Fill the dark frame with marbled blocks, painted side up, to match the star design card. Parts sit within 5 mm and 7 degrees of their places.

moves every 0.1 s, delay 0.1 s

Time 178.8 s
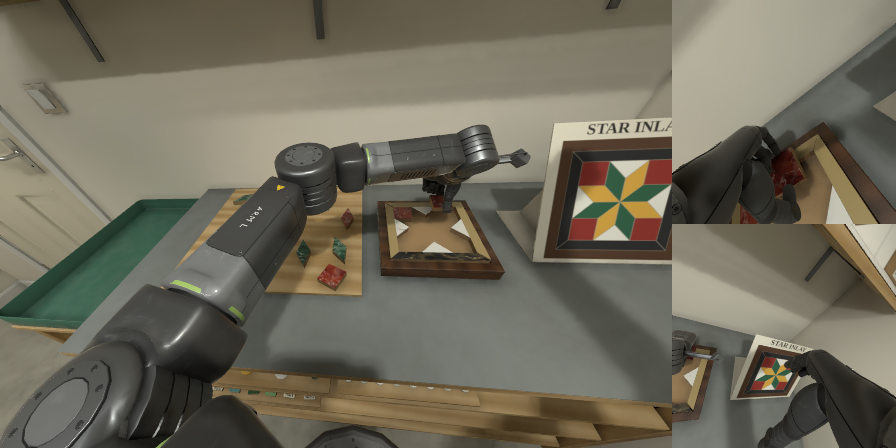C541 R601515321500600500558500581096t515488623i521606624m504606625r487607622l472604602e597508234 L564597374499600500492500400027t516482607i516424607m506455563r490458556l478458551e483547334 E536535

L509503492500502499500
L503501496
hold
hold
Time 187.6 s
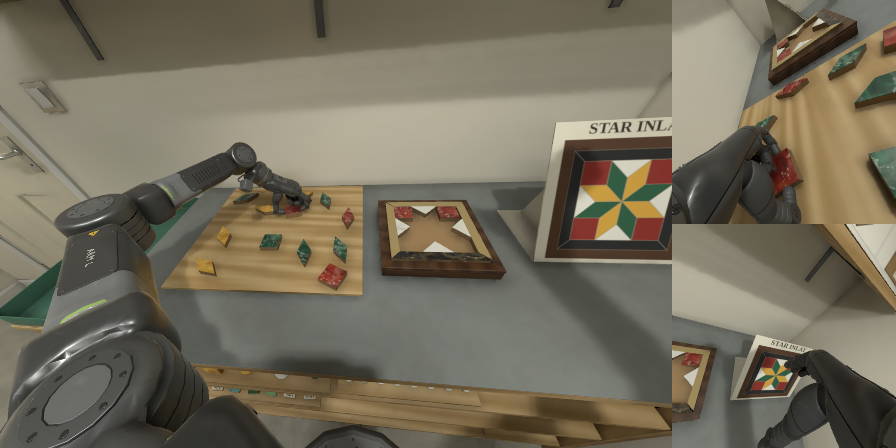C541 R601515321500600500558500581096t515488623i521606624m504606625r487607622l472604602e597508234 L456609391500600500402500479029t516484607i516423608m506456574r490460566l478460559e399556320 E536535

Lt500490499i501510497m500500497r500500497
Lt501489498i502511497m500500497r500500497l501500497
L500497499t501487497i502512496m500500497r500500497
L500491499t501487496i502512496m500500497r500500497l500500498
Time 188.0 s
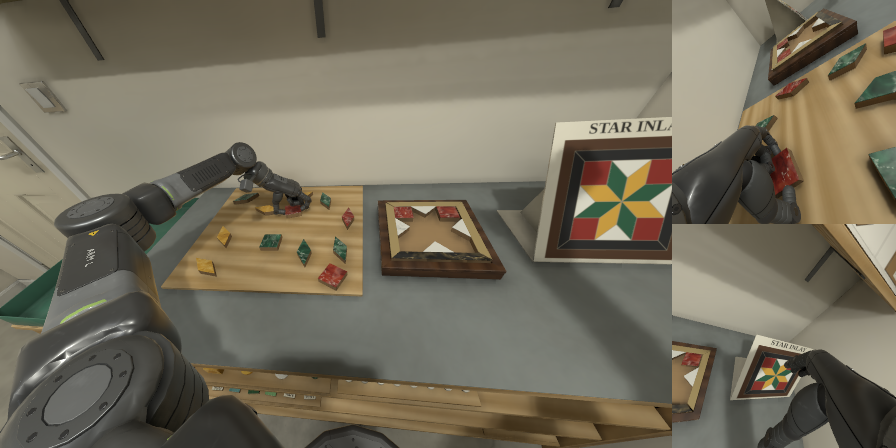C541 R601515321500600500558500581096t515488623i521606624m504606625r487607622l472604602e597508234 L456609391500600500402500479027t516482607i516424608m506456571r490460563l479460557e399556320 E536535

L502484498m500500497r500500497l500500498
L511478494m500500497r500500497l500500498
L523476489500501500500
L537478483500502500500m500500497r500499497l500499498
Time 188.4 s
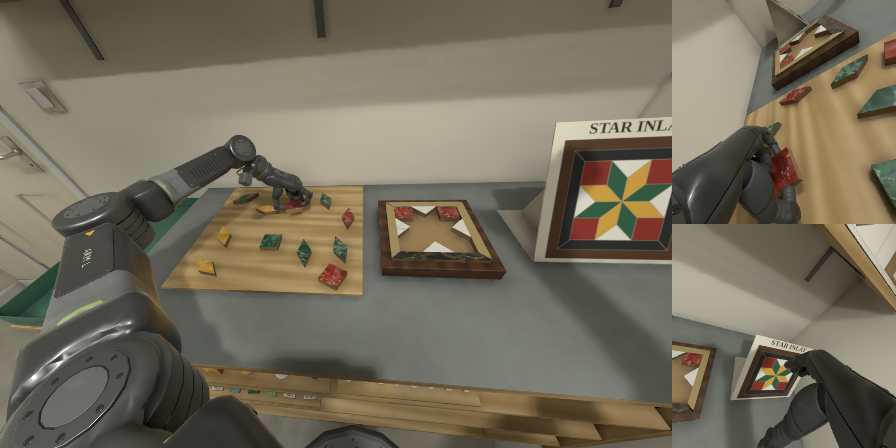C541 R601515321500600500558500581096t515488623i521606624m504606625r487607622l472604602e597508234 L459603390500600500402500479027t516482607i516423608m506456567r490460559l479460554e399556320 E536535

L546482479500503500500
L551485477500504500500m500500497l500499498
L551487477500504500500e515495512
L552488477500504499500m500499498r499499499l500499499
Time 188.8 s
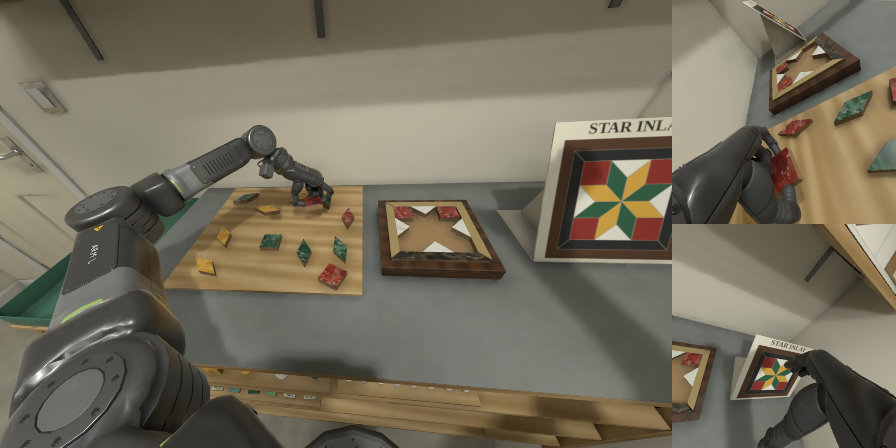C541 R601515321500600500558500581096t515488623i521606624m504606625r487607622l472604602e597508234 L477597383500600500401500483027t516482607i516423608m506456564r490459557l478459552e402555323 E536535

L552489477500504499500
L553491476500504500500
L552493476500504500500
L552494476500504500500
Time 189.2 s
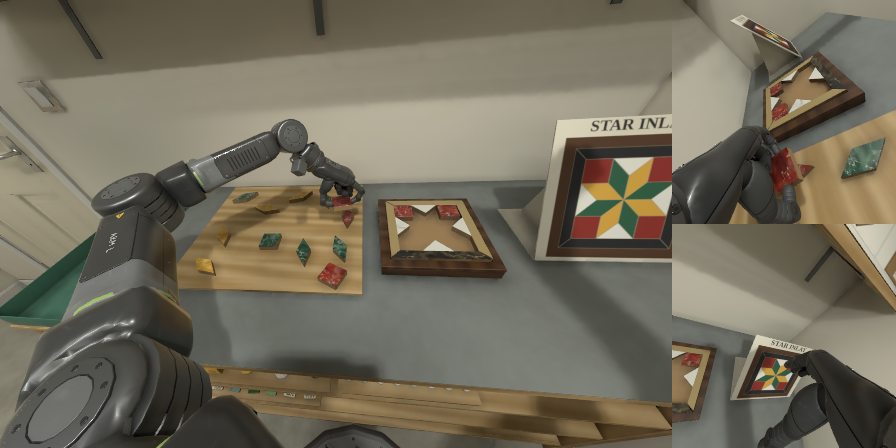C542 R601514320500600500558500581096t515488623i521606624m504606625r487607622l472604602e597508234 L498593373500600500401500489027t517482607i516423608m506455562r490458556l478458551e410552328 E536535

L552495476500505499500
L552496476500505499500e534495514
L552498476501505500500
L552499475501505500500
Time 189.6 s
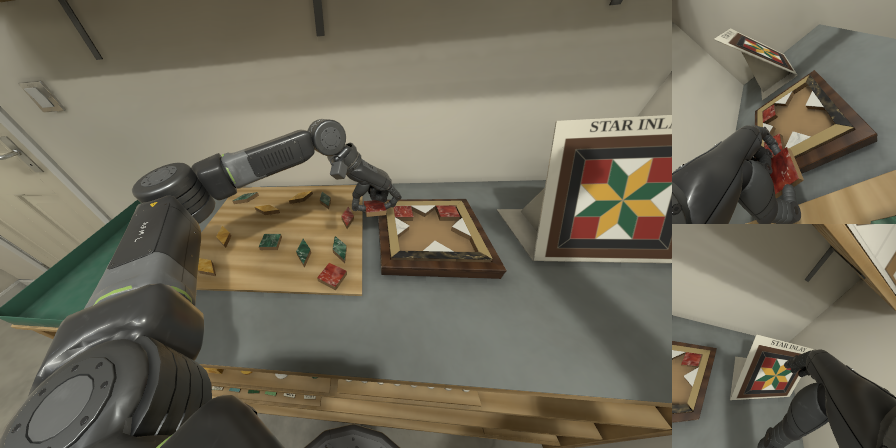C542 R601515320500600500558500581096t515488623i521606624m504606625r487607622l472604602e597508234 L519592364500600499400500495027t517482607i516423608m506455562r490458556l478458551e422552335 E536535

L551502474500505500500
L551502475500505499500e543498509
L551503474500505499500e543497506
L550505473501505500500
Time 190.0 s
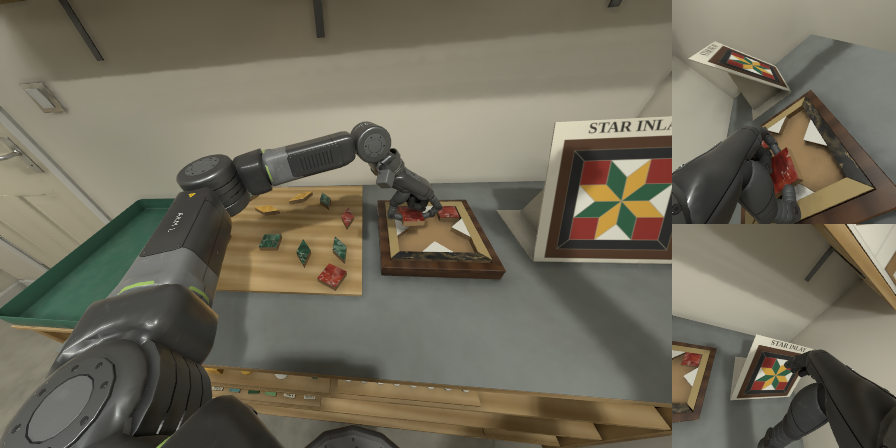C542 R601515321500600500558500581096t515488623i521606624m504606625r487607622l472604602e597508234 L540593355500600500400500503027t517482607i516423608m506455562r490458556l478458551e439551339 E536535

L548507473501504500500
L543510475500504500500
L536509479500503499500
L525506485
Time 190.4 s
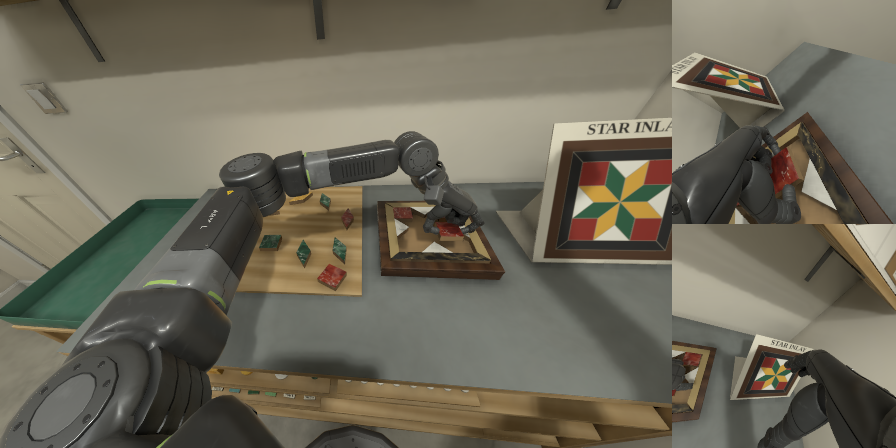C541 R601516321500600500558500581096t515488623i521606624m504606625r487607622l472604602e597508234 L559597345499600500400499509027t517482607i516423608m506455562r490458556l478458551e457552340 E536535

L515504490e515499499
L507501495
hold
hold
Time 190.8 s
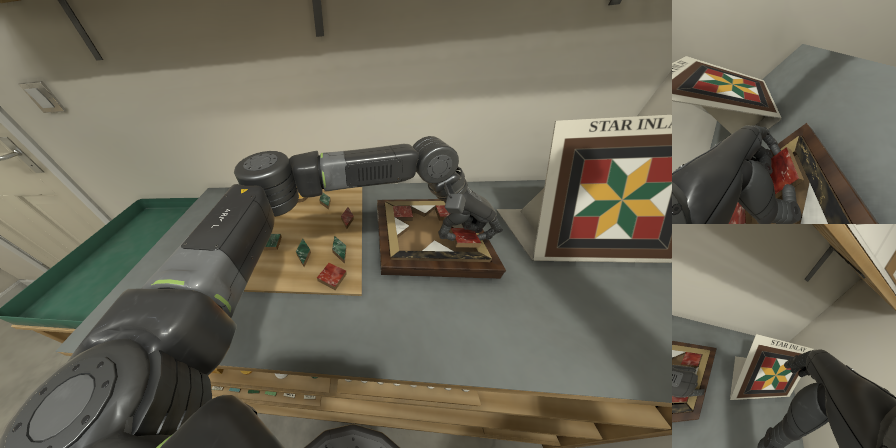C542 R601515320500600500558500581096t515488623i521606624m504606625r487607622l472604602e596508234 L565598341500600500400500510027t517482607i516423608m506455562r490458556l478458551e463551340 E536535

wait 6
L499499499
hold
L499499499
hold
hold
L499502499500501500500
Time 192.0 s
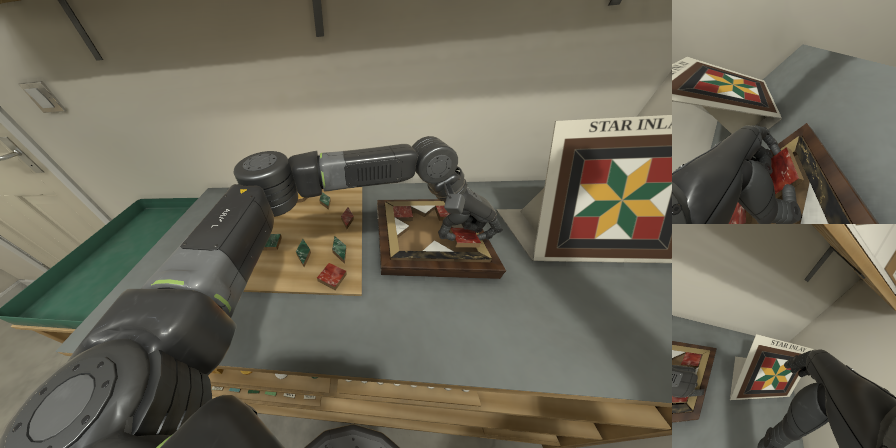C542 R601515320500600500558500581096t515488623i521606624m504606625r487607622l472604602e596508234 L565598341500600500400500510027t517482607i516423608m506455562r490458556l478458551e463551340 E536535

L498506500
L498508500
L499507499
L500506498
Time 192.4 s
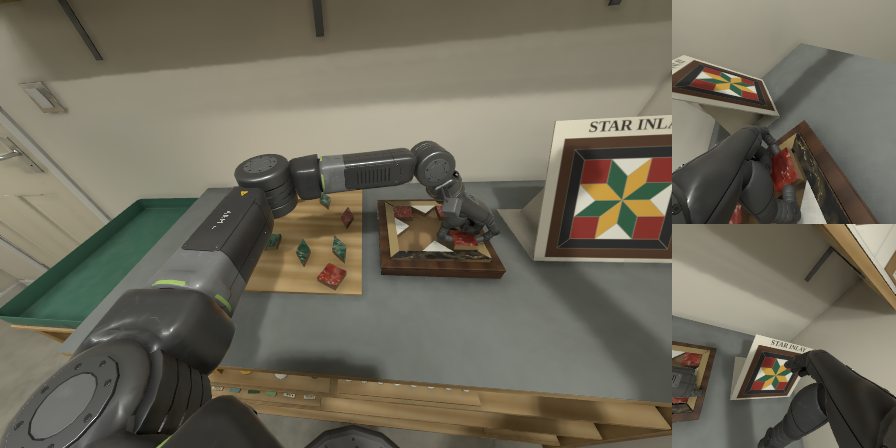C542 R601515320500600500558500581096t515488623i521606624m504606625r487607622l472604602e596508234 L564601341500600500401500510027t517482607i516423608m506455562r490458556l478458551e463553340 E536535

L500505498
L501503498
L502501498t500491498i501510497r500499500
Lt500497499i500503499
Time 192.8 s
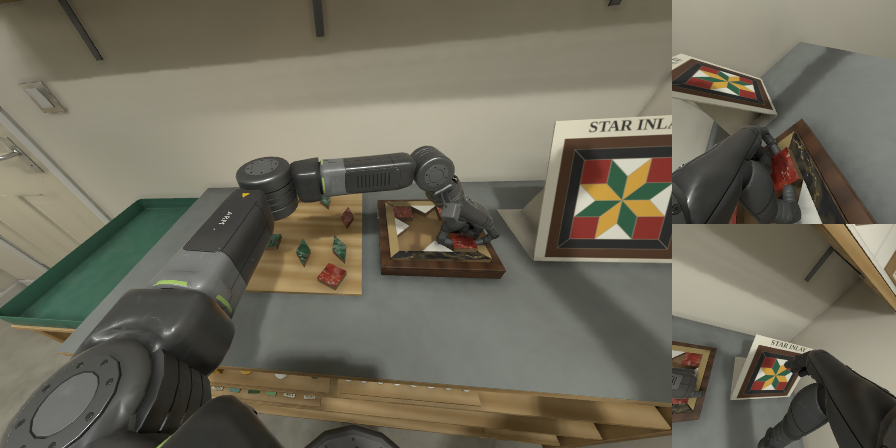C542 R601515320500600500558500581096t515488623i521606624m504606625r487607622l472604602e596508234 L565603341501600500401501510028t517482607i516423607m506455562r490458556l478458551e463554340 E536535

L501500498t500501500i500499501r500501500
Lt499501500i500498501r500501500
Lt499501501i500498502
Lt499502502i499497503
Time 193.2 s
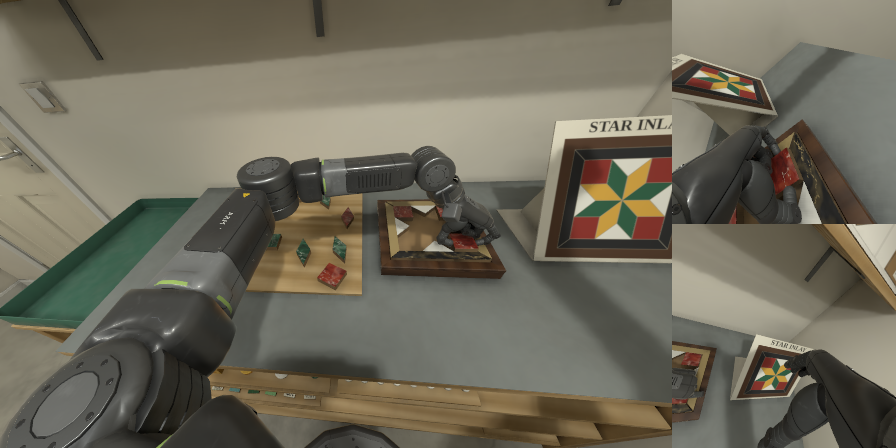C542 R601515320500600500558500581096t515488623i521606624m504606625r487607622l472604602e596508234 L565603341501600500401501510030t516484608i516423607m506455562r490459556l478458551e463554340 E536535

hold
Li499496503
Li499495503
Li499494503
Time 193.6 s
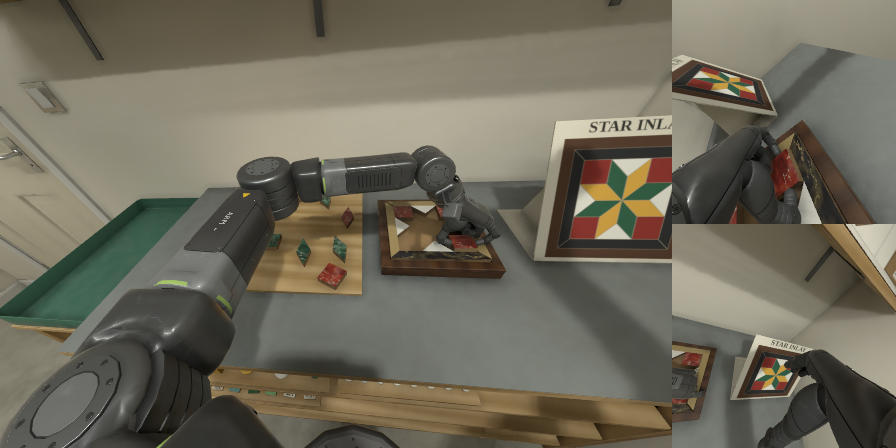C541 R601515320500600500558500581096t515488623i521606624m504606625r487607622l472604602e597508234 L565602341501600500401501510032t516486609i516423609m506455562r490459556l478458551e464554340 E536535

hold
Li499493503
Li499492502
hold
L499499498i499491502
L497494498
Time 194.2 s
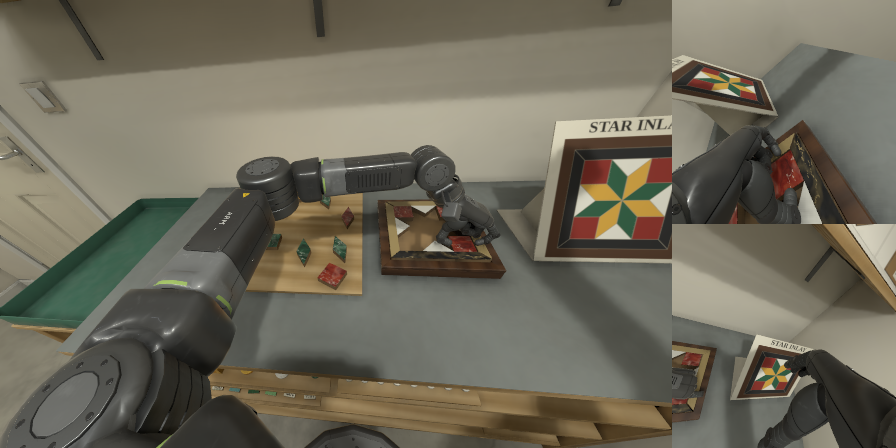C541 R601515321500600500558500581096t515488623i521606624m504606625r487607622l472604602e597508234 L565602341501600500401501510032t516486610i516422609m506455562r490459556l478458551e464554340 E536535

L488489497501502501500t500503503i500489506m500501504r500501502l500501501
L475487496501504501500i500494505m500502507r500501506l500500503
L460487494500506500500i500503501m500502507l500501504
L450491493499507500500i500507498m500500506e455498500
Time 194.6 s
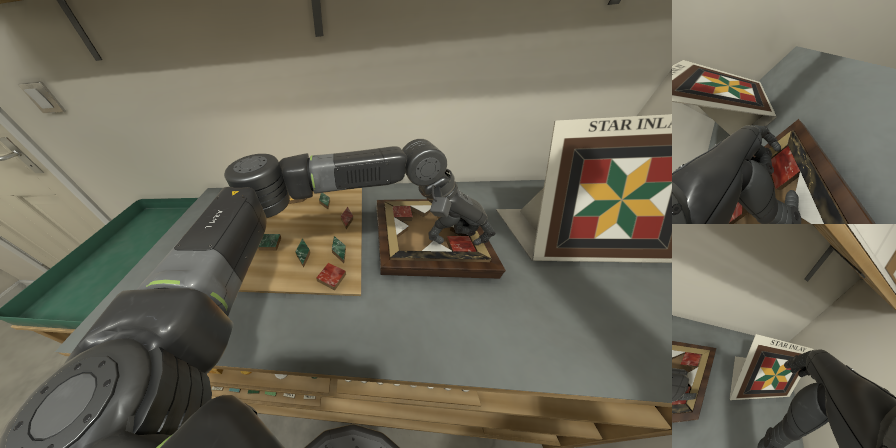C542 R601515320500600500558500581096t515488623i521606624m504606625r487607622l472604602e596508234 L558598340500600501401500514040t516488612i515410616m506457568r490460560l478459553e458553340 E536535

L445494492499509500500t499500500i500506498m500499505r500500502l501503504
L444496492500510501500r500500502l501502503
L444498491500511501500r500500502l501501503
L445498491500512501500i500501500r500500502
